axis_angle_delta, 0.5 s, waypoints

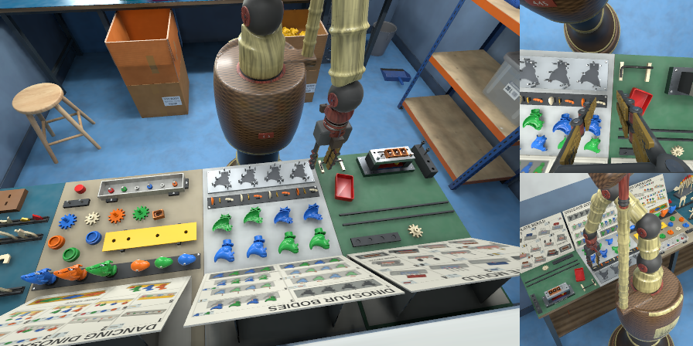R 403 151 120, -1 0 -100, -8 100 0, 42. Base. Camera 877 -134 800, -56 10 -83, 14 99 2

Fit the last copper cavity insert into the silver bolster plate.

position: 1.7 -12.5 -0.4; rotation: -0.02 0.00 -1.00 39.5; gripper: 4.8
base: 0.0 0.0 0.0
